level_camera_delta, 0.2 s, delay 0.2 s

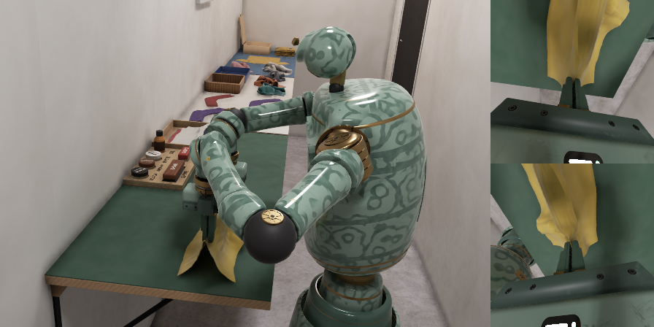R -27 579 1167, 0 100 0, -99 0 17, 2. L -52 578 1005, 1 100 0, 99 -1 -17, 3. Base. Camera 674, 2 36 93, 100 -6 0

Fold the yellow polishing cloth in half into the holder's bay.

R494449504501496501499 L498449504500496500503 B500500500
